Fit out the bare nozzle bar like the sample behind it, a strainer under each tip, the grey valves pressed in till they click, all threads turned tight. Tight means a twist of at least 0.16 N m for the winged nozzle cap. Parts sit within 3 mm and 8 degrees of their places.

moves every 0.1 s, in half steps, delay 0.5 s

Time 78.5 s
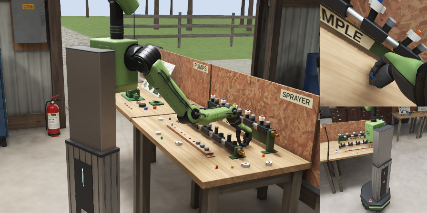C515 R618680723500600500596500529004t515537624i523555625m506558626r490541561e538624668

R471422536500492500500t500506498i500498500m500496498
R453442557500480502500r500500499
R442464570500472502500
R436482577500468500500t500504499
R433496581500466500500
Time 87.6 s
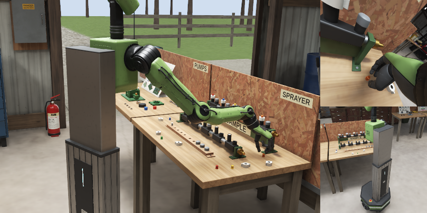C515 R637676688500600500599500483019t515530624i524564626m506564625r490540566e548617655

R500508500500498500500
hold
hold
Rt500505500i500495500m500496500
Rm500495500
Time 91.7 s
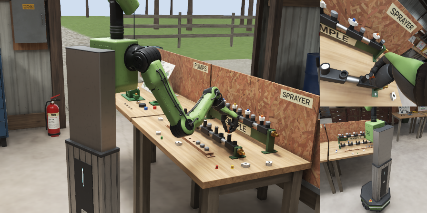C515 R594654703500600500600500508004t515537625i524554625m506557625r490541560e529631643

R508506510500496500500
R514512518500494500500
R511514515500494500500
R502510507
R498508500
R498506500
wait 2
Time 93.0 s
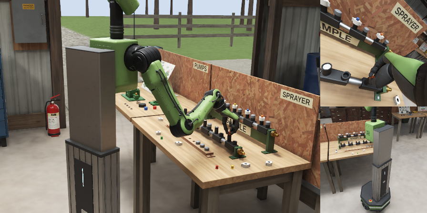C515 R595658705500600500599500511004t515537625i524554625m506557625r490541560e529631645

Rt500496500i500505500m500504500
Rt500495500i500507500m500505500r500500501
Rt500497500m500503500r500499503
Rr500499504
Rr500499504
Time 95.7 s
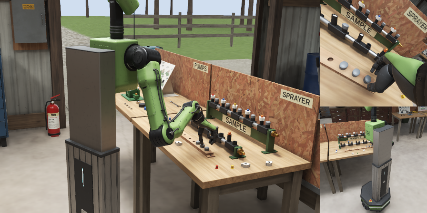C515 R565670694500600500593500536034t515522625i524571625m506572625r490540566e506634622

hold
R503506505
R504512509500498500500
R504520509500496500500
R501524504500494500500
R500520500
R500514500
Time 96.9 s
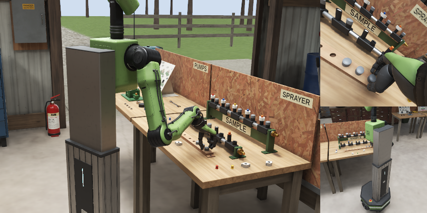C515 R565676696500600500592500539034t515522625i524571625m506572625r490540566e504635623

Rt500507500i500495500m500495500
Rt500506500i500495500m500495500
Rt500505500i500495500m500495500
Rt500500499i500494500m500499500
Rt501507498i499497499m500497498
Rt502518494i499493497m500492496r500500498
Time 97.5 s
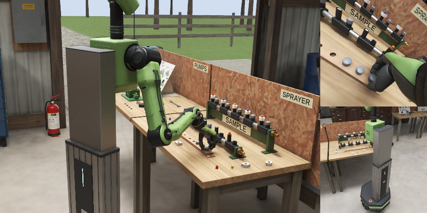C515 R565676696500600500592500539026t515527625i524568625m506568626r490540566e504635623

Rt503523493i498492497m500490496r500500497
hold
Rt502520493i498491497r500500497
Rr500500497
hold
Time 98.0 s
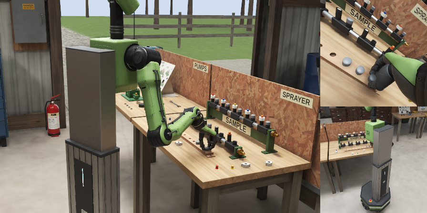C515 R565676696500600500592500539019t515529625i524563626m506565625r490540566e504635623

Rr500500497
hold
R500494500r500501497
R500482500500502500500
R504470499500506500500
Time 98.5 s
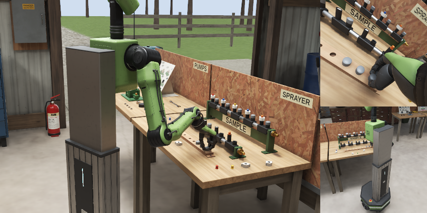C515 R565676696500600500592500539017t515532624i524563625m506565625r490540561e504635623

R513462499500510500500t501519494r500501499
R528458496500518500500
R547460495500526500500
R562462492500532500500r500501499
R568464492500534500500
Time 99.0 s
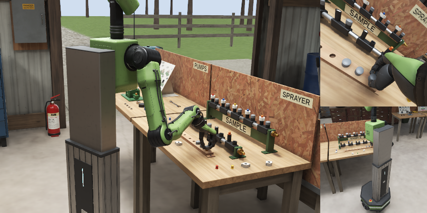C515 R565674696500600500592500538017t515532624i524563625m506565625r490541557e505635623

R568466490500534500500
R570468490500532500500
R571470488498532500500
R570472490500530500500
R560480490500524500500
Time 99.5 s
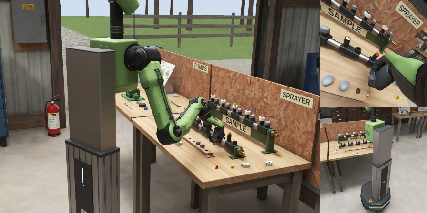C515 R578663694500600500599500515017t515532624i524563625m506565625r490543556e518633628

R541494491500514500500
R522502493
R509500496500502498500
hold
hold
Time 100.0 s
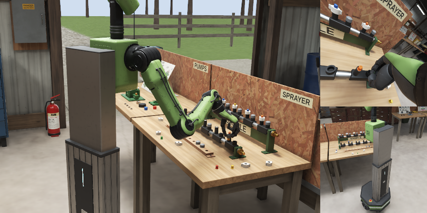C515 R595656692500600500599500487017t515532624i524563625m506565625r490543556e531629636

hold
hold
R509506506500496500500
R516512512500494500500
R512514511500494500500
R505514505500494500500
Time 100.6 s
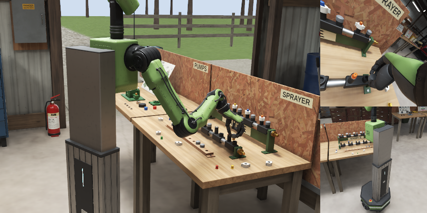C515 R598656692500600500599500485017t515532624i524563625m506565625r490543556e532628636

R500516500500496500500
R498518500500496500500
R499520498500496500500
R499524496t502522492i499490497m500489496
R499526494500498502500t502525491i499489496m500487495
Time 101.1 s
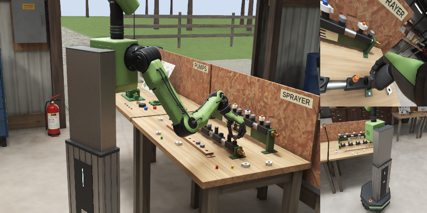C515 R601659693500600500599500489017t515532624i524563625m506565625r490543556e532628638

R498530493500498502500t502528489i498487496m499486494
R498532491
R500534490t504528489m499487495
R500528490497500503500
hold
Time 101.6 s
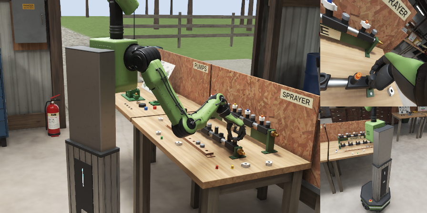C515 R601662693501600501600499492016t515532624i524562625m506564625r490543556e531629637

hold
R501512494
R502500499499504504500t502521493i498491497m500490497
R504498499t501507498i499496499m500496499
R502498499500502502500t500499500i500501500m500501500
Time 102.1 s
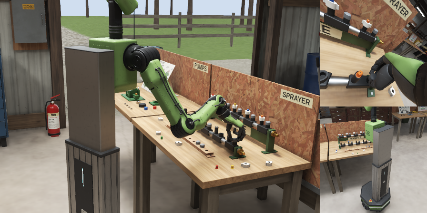C515 R600663693502600501600498493016t515532624i524562625m505565625r490543556e531629636

Rt500499500i500503500m500502500
Rt500498500i500504500m500503500
Rt500497500i500504500m500504500
Rt500495500i500504500r500498504
Rm501501500r500497506
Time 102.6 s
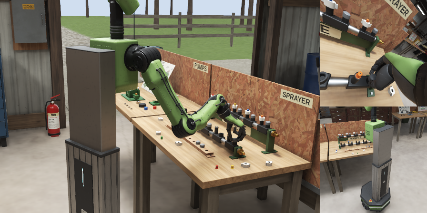C515 R601663693500600500600500492018t515530624i524562625m505565625r490543556e531629637

Rr500498508
hold
Rr500500504
hold
hold
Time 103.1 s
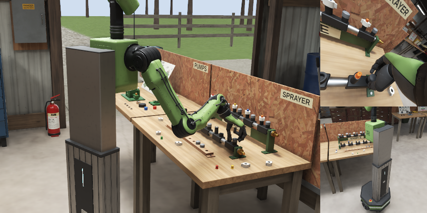C515 R601663693500600500600500491029t514525625i524568625m505570625r490541559e531629637

R500480500500504500500t501498500i500503500m500502500
R498460501500508500500
R486440505500508500500m500502500
R471436509500502500500t500499500
R449458516500488500500
R429488522500474500500
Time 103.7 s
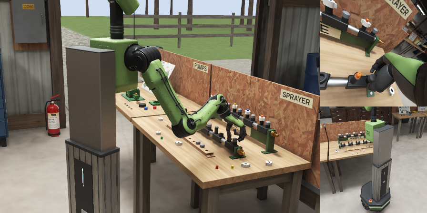C515 R601662693500600500600500491030t515524625i524569625m506569625r490540566e532629637

R423514522500466502500
R427526521500464502500
R431532522500464500500
R430534524500464500500
R430536524500464500500
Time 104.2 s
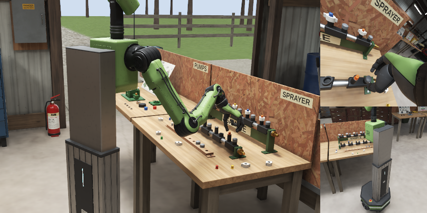C515 R593650696500600500600500493034t515522625i524572625m506571625r490540566e530630638

R431540522500464500500
R435550521500466500500
R444556519500470500500
R462550513500478500500
R480538507500488500500
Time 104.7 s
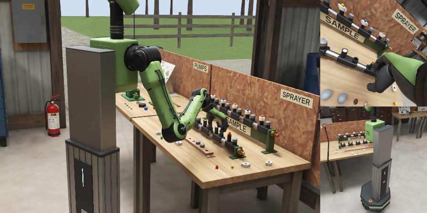C515 R574657701500600500597500525034t515522625i524572625m506571625r490540566e515636634

R491522504
hold
hold
hold
hold
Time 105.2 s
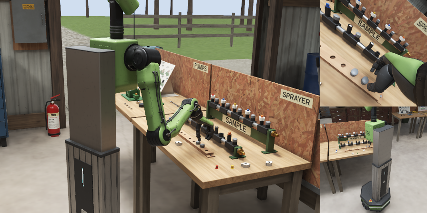C515 R561669705500600500587500550034t515522625i524572625m506571625r490540566e501639632

R501504506500498500500
R500512510500496500500
R500520510500496500500
R499524504
R500520502500498500500
R500516500
hold
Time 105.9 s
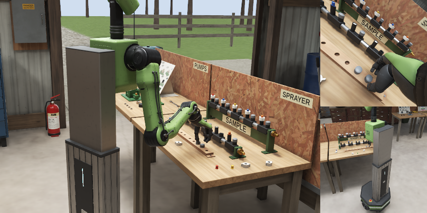C515 R561671706500600500586500551034t515522625i524572625m506571625r490540566e500639633

hold
hold
Rt500506500i499495500m500495500
hold
Rt500506500i500495500m500495500
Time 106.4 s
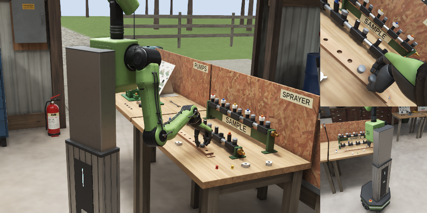C515 R561676707500600500585500553034t515522625i524572625m506571625r490540566e499639634

Rt500505500i500495500m500495500
Rt500505500i500495500m500495500
Rt499500500i500495500m500500499
Ri500495500m500501500
Rt500503499i500499500m500498500
Rt501514496i499496498m500493498r500500499
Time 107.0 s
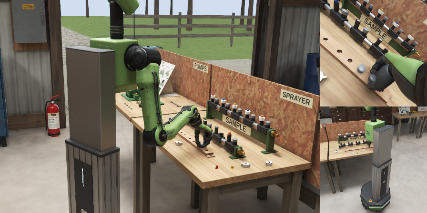C515 R561676707500600500585500553023t515528625i524566625m506566625r490540566e499639634

Rt502520494i499494497m500490496r500500497
Rt502521494i499492497m499490496
Rt502521493i499491497m499489496r500500497
Rr500500497
hold
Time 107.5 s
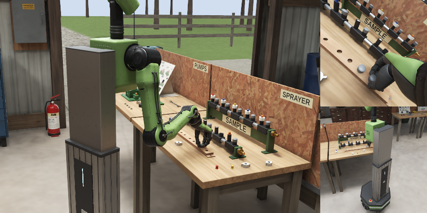C515 R561676707500600500585500553020t515529625i524562626m506565626r490540566e499639634

Rr500500497
R500494500
R500482500m500488495r500501497
R503470503500504500500
R511462507500506500500
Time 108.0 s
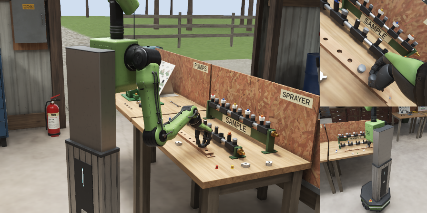C515 R561676707500600500585500553016t515532624i524561625m506565626r490540561e499639634

R527456515500508500500t502519494r500501499
R551452527500512500500
R570450535500514500500
R579452540500516500500r500501499
R577456537500514500500
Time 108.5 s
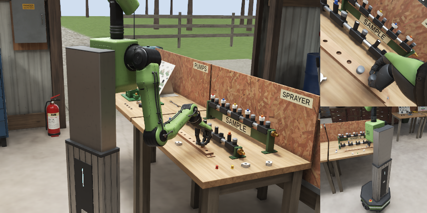C515 R561672707500600500586500552016t515532624i524561625m506565626r490541557e501639635

R570464533500510500500
R555478526500506500500
R539492518500504498500
R522500510
hold
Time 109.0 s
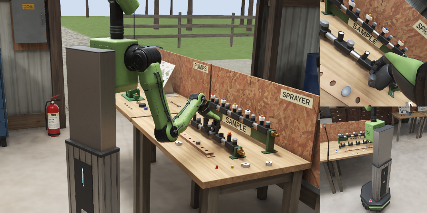C515 R576660715500600500591500541016t516532624i524561625m506565626r490542556e517637649

hold
hold
hold
hold
R502506511500496500500
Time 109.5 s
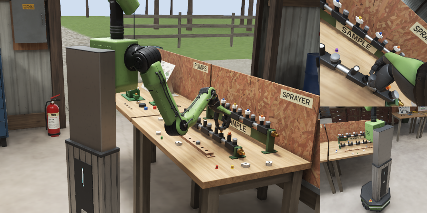C515 R588656721500600500593500537016t516532624i524561625m506565626r490543556e524634656

R502512519500494500500
R500514516500494500500
R500514508
R500516502500498500500
R498518500
R499520498t502521493i497491497m500487494
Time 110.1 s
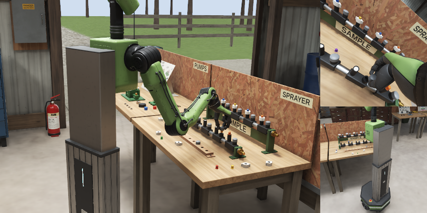C515 R588657722500600500592500539016t516532624i524561625m506565626r490543556e523634657

R501526496t503523492i497490497m500486494
R501528496t503526490i497489496m500485493
R499530494498498501500t503528489i498488496
R499532494t502528489
R500536492m499487495
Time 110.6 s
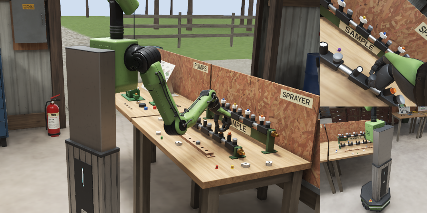C515 R588660724500600500591500541016t516532624i524560625m506565625r490543556e522635657

hold
R499528494
hold
hold
R501512496
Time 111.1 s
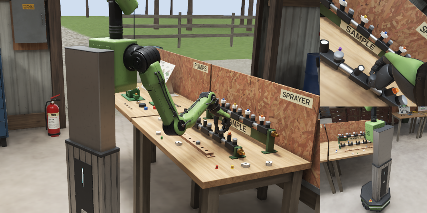C515 R588663724501600501591499542015t517532624i524560625m506564624r490543556e522635657

R500500498497502503500t501521493i498491497m500489497
R502498499t500507498i499497499m500496499
R500498498t500499500i500501500m500500499
Rt500498500i500502500m500502500
Rt500497500i500503500m500503500
Rt500496500i500504500m500504500
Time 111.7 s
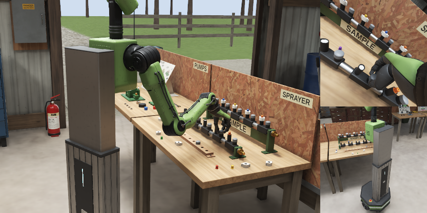C515 R588663724501600500591499542015t516532624i524560625m505565625r490543556e522635657

Rt499495500i500506500m500505500r500498504
Rm501502500r500497506
Rm501499500r500497507
Rr500499506
hold
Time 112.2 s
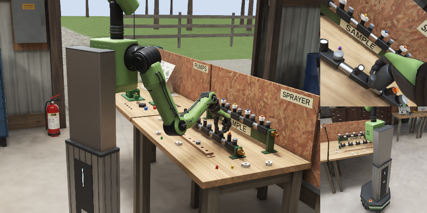C515 R588663723500600500591500541022t516528624i524564625m505567625r490543556e522635657

hold
R500482500500502500500t499498500i500502500m500502500r500501501
R496464499
R482458498
R461468493500496500500t500499500
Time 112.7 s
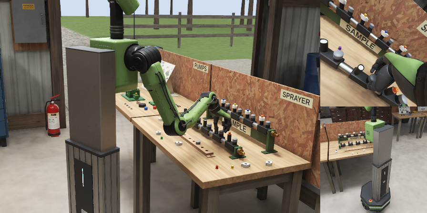C515 R588663723500600500591500541030t516524624i524569625m506569625r490539564e522635657

R433490486500488500500
R412512481500482500500
R402530478500478500500
R406542481500476500500
R419550485500478500500
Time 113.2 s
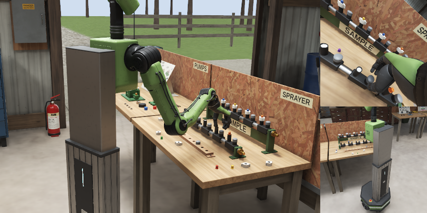C515 R585656723500600500591500541033t515522624i524571625m506571625r490540566e522635657

R437554489500482502500
R460548494500488502500
R480536499
R494520501500498500500
hold
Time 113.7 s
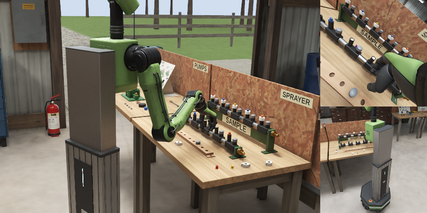C515 R563662718500600500582499557033t515522624i524571625m506571625r490540566e502641646

hold
hold
hold
R501506506500498500500
R502512511
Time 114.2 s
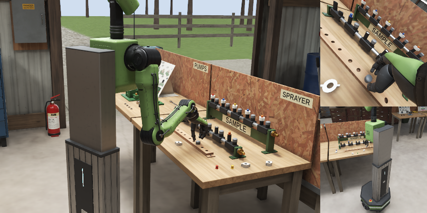C515 R556671716500600500578500563034t515522624i524571625m506571625r490540566e496641643

R500520508500498500500
R501524504500498500500
R500522502
R500514500
R500508500
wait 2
